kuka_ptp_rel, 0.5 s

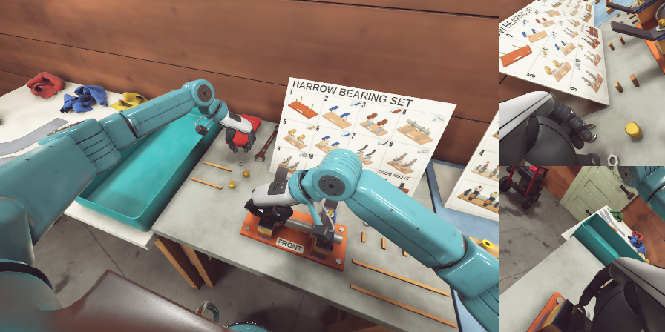R joints 57 14 -69 101 64 -69 -16, 371 78 94, 0 0 -100, -1 100 0, 6, tips 18 32 107, 18 61 108, 7 44 65. L joints 64 38 -60 65 89 -60 -45, 586 236 77, 0 0 -100, -52 85 1, 18, tips 15 -30 124, 21 -63 126, 4 -63 126. Torso joints 351. Base. Camera 126 28 564, 61 24 -75, 36 -93 0

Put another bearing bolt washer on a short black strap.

R: PTP_REL {A1 -0.99, A2 0.12, A3 -0.56, A4 -0.90, A5 -0.61, A6 1.16, A7 -1.00}
R: GRIP(0.0)
